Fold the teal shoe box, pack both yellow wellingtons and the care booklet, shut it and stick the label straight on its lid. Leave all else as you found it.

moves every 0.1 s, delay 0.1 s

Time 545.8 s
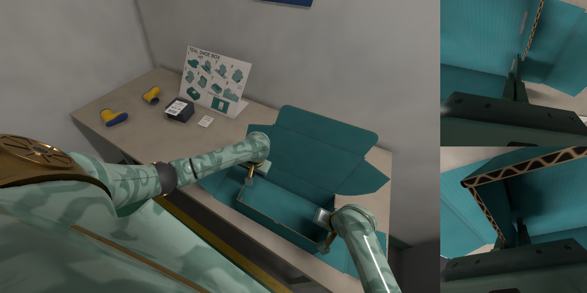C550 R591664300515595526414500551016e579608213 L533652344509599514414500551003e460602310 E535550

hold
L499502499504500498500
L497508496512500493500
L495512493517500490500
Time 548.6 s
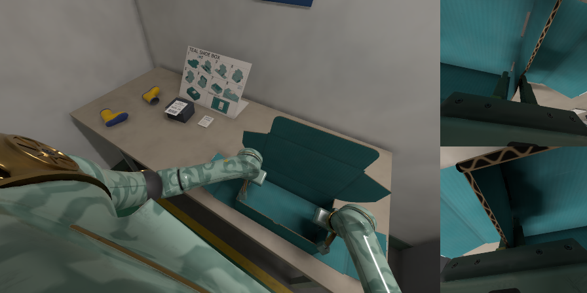C550 R590664300515595526414500551003e579608213 L532655342519593532414500551025e451605305 E535550

L494459491492501499500
L490450494491501499492
L474466505490502500500
L456489516489502500496
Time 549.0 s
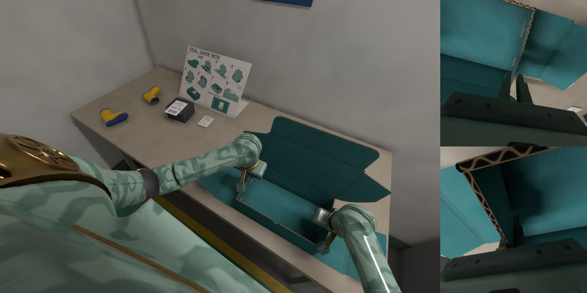C550 R590664300515595526414500551003e579608213 L528639339521595522415507552013e449604307 E535550

L447507521489501499500
L446515522489501499493
L447518522489501500500
L447519521489501500500
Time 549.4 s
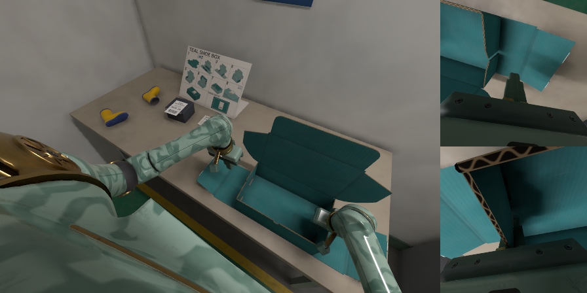C550 R591664300515595526414500551003e579608213 L508640347522597506416516552000e433600310 E535550

L447519521490501499500e474490498
L449520520490501499500e481492498
L461527515493501500500e492498498
L473533510495501500500e502504496
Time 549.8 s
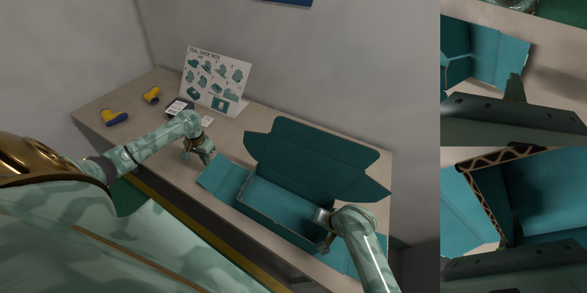C550 R591664300515595526414500551003e579608213 L486648356524597490417525550000e421595310 E535550

L490533502
L501528498
L504517497
hold
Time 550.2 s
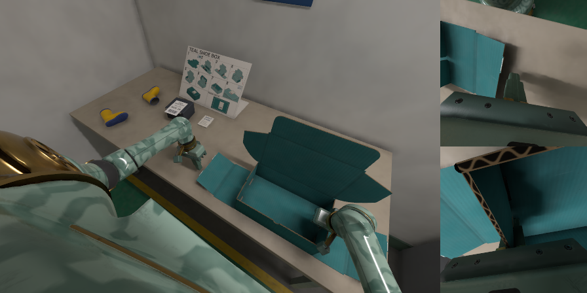C550 R590664300515595526414500551003e579608213 L479662358524596485418528550000e424598308 E535550

hold
hold
hold
L510499497500500499500
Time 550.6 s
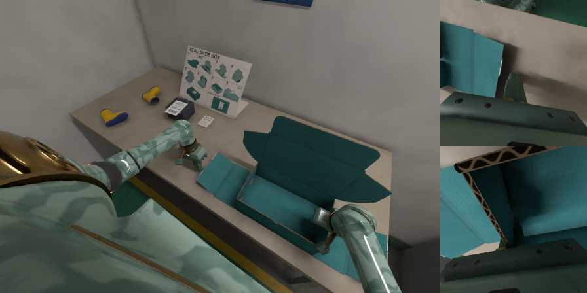C550 R590664300515595526414500551003e579608213 L479663357524596486418528550000e424598307 E535550

L519496494498501497500
L521488492494501491500
L517481491491500485516
L518476489489500483500
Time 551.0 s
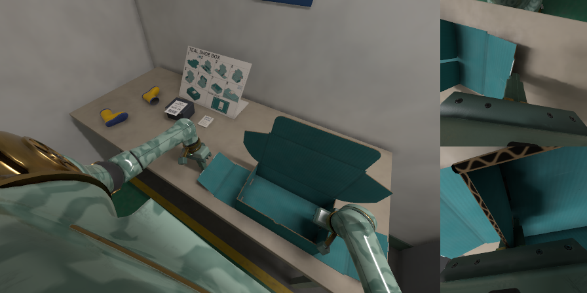C550 R591664300515595526414500552003e579608213 L486660355532593480421538549000e426599308 E535550

L519475488490500484526
L515478491494500489500
L510484494497500496529
L511486493
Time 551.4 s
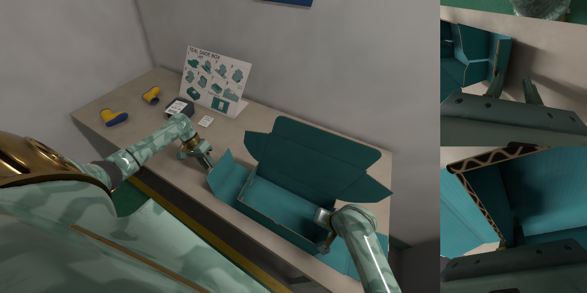C550 R591664300515595526414500552003e579608213 L493650351549582470430557544055e424598308 E535550

L516486490500500500506
L525486484500500499500e507505497
L533487479499500498500e512508496
L535490478498500497500e514508496
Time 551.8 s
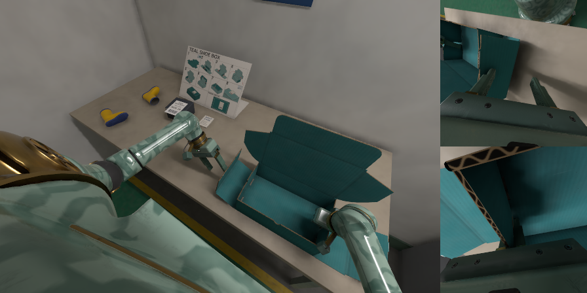C550 R591663300516595526414500552003e579608213 L501644346549581470431558543075e425598308 E535550

L536493478497500496500e516509495
L534496479497500496500e517509494
L532498480498500497497e517509494
L528500482e516507495
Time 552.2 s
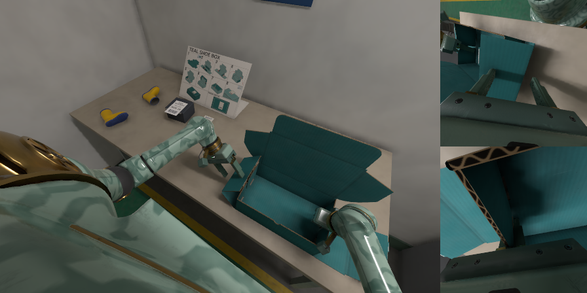C550 R591663300516595526414500552003e579608213 L516642337554578467434563541074e432602306 E535550

L526502483501500502493e517506496
L524506485505500509500e520504500
L521510486510501516487e525502505
L512515491516501526500e530498510
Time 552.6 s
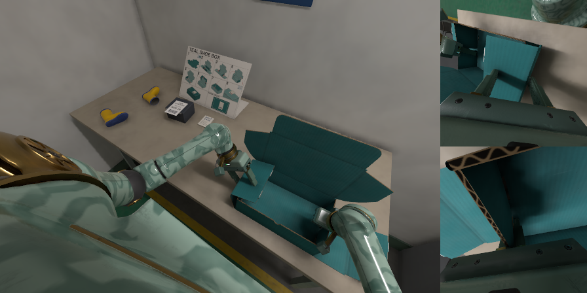C550 R591663300516595526414500552003e579608213 L527643330547583471429555544054e440604305 E535550

L502519498521500533489e536496511
L496520503520500530500
L494521504515500522490
R499502500 L493519504508500513500
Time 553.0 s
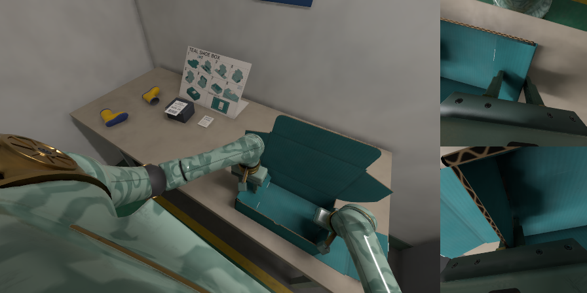C550 R591664300515595526414500552003e579608213 L528651329508600496415509552033e453603309 E535550

L494517504502500505490
L494512504500500501478
L492512505500500501477
L496509502500500500500
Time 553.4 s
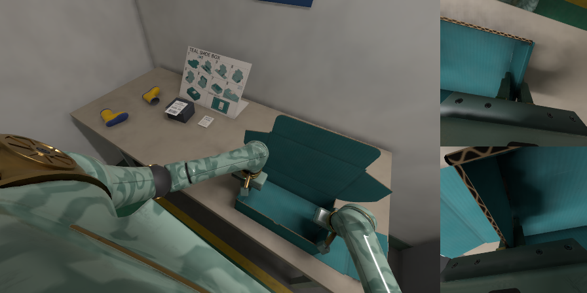C550 R591664300515595526414500552003e579608213 L526656331500600500415500553010e457603309 E535550

hold
hold
hold
hold
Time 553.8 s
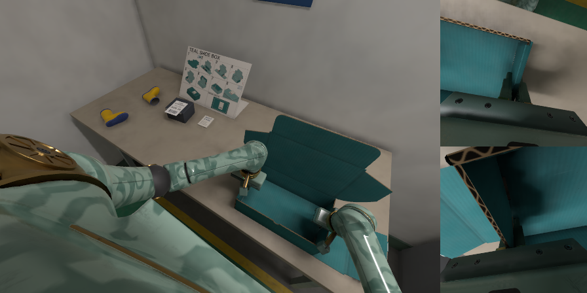C550 R591664300515595526414500552003e579608214 L525656331500600500415500553009e456603309 E535550

L496511502501500502510
L494515503503500505520
L494516504504500506500
L496510503504500506500
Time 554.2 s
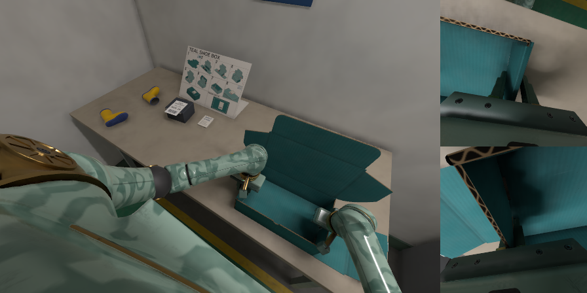C550 R590663300515595526414500552003e579608213 L524660331496600503415495553029e456603308 E535550

L495510503504500506500
L494511504504500506500
L495512503503500504500
L496513502
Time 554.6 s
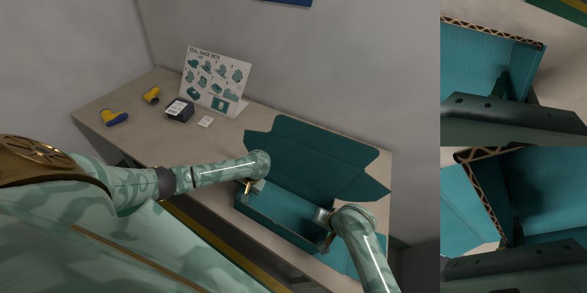C550 R590664300515595526414500551003e579608213 L523663333488599508416485552029e460604308 E535550

L497513501500500502500
hold
hold
L497512501
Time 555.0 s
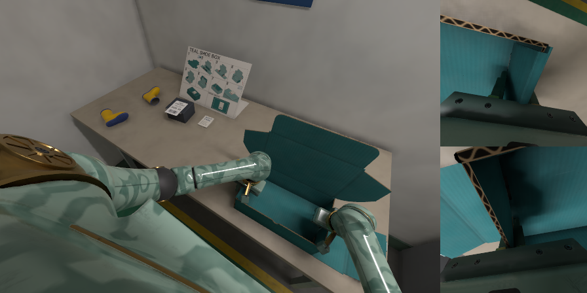C550 R591664300515595526414500551003e579608214 L523665333487599509416484552029e461604308 E535550

L497514501
hold
hold
hold
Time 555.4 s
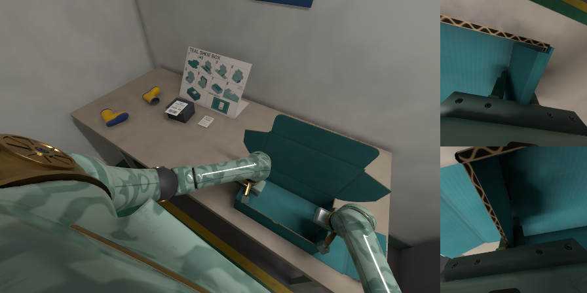C549 R591664300515595526414500551003e579608214 L523665333487599509416484553029e461604308 E535550

R500500498500500500509 L500512498497499498500
R500496495500500499517 L503510496494499494500
R499486494 L505507495493499492500
R497477494 L505505495493499492479
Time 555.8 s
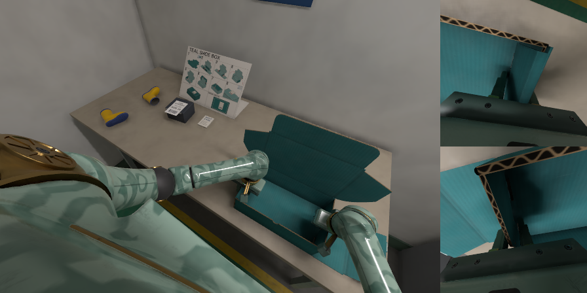C550 R590662298516595526414500551020e579609212 L525664332494600505416492553029e459604308 E535550

R496471493500500502500 L503505496495499495500
R495467492499500504496 L501505498
R495456492497500507500
R498449491497499509490e500498510
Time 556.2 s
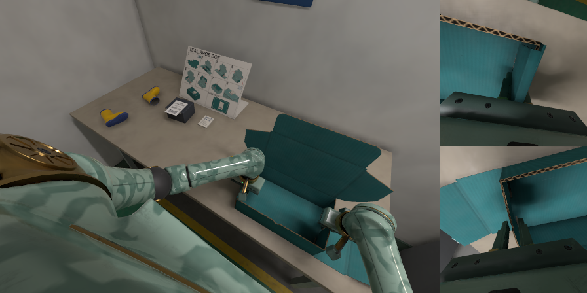C550 R588649295512596526414497551020e579609209 L526664331500600501415500553009e457604308 E535550

R515461484497499509500 L500506498499500500497
R534483476496500509488
R546503471496500510500
R549515469497499510494
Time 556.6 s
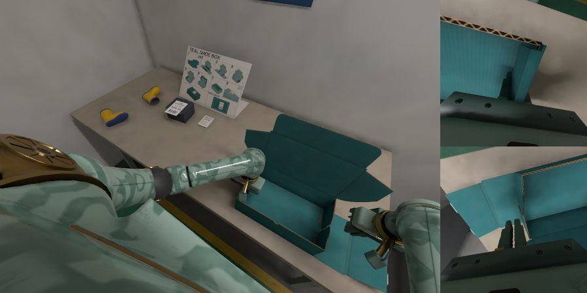C550 R597636286499598521415488551006e582608209 L526664331500600501415499553009e457604308 E535550

R548521468497499509500e518493480
R548522468497500509500e516492486
R548522468497500509500e517490491
R546523470498500508500e517489496
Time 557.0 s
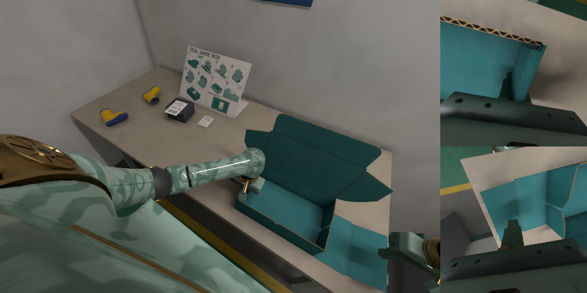C550 R618645273485597517417478551000e591604201 L526664331500600501415499553009e457604308 E535550

R536530476498500506500e510493502
R524536484498500504500
R509535494
R499528501
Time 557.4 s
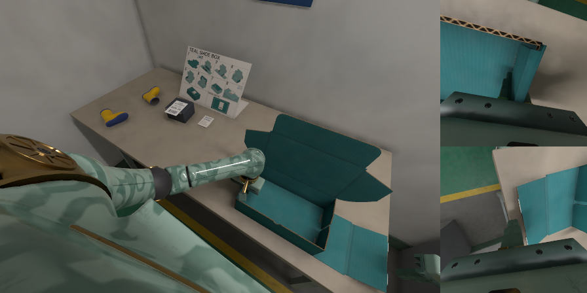C550 R631658264476596514419472551000e596601202 L526664331500600501415499553009e457604308 E535550

R496517503
R498506502
hold
hold
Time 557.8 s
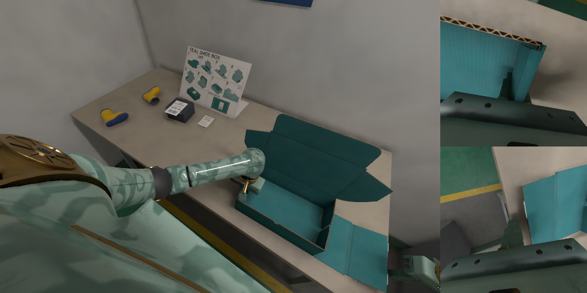C550 R631664264477596514419473551000e595602204 L526664331500600501415499553009e457604308 E535550

hold
hold
R500500501
hold
R500500501
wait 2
R494500505501500501500
R487499509502500503500
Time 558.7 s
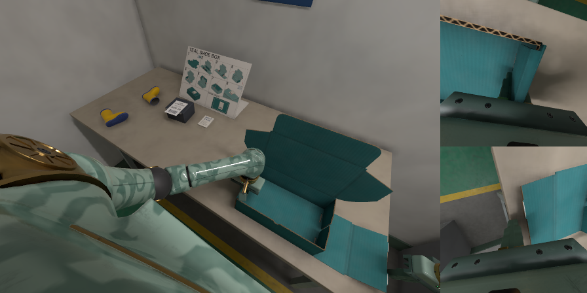C550 R630664265477596514418473551000e594602204 L526664331500600501415499553009e457604308 E535550

R485491510505500509500
R486481509509500515516
R484476511511500517500
R481475513511500516532
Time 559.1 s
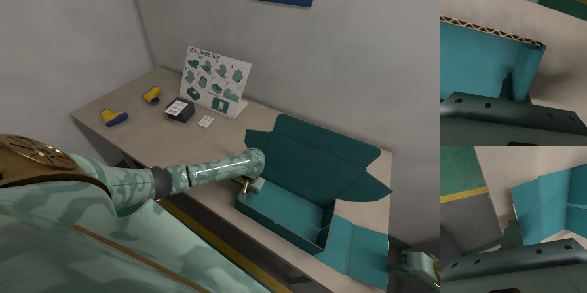C550 R625660268465591522423459548009e594602204 L526664331500600501415499553009e457604308 E535550

R485479510507500511500
R490484507502500505529
R489486508
R484486511500500500506
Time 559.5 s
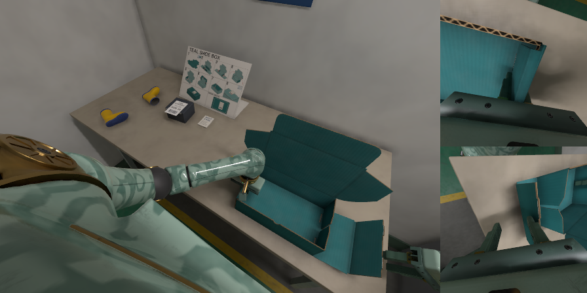C550 R618651272452582530430443544069e595602204 L526664331500600501415499553009e457604308 E535550

R475487516501500501500e490507502
R468488521501500502500
R465491524502500503500
R464493524503500504500
